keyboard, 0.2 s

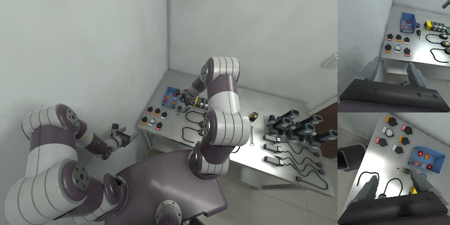R 92 667 493, -31 94 12, -21 -19 96, 88. L -238 697 310, 27 64 72, 93 2 -37, 76. Camera 894, 0 84 54, 100 0 0

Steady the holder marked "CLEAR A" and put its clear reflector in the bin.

R> a17 f14 s1 i7 q18 l2 x4 L> d10 f13 w16 x5
